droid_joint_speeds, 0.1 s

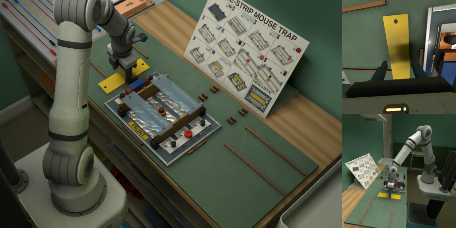R joints -36 28 115 15 32 22, 438 316 48, -1 17 -99, 3 -99 -17, 62. Torso joints 486. Base. Camera -121 -663 1181, 39 49 -78, 77 -63 -1

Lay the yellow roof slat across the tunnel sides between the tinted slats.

[0.00, 0.08, 0.03, 0.05, -0.10, -0.06, 0.43, 0.000, 0.000, 0.000, 0.00]
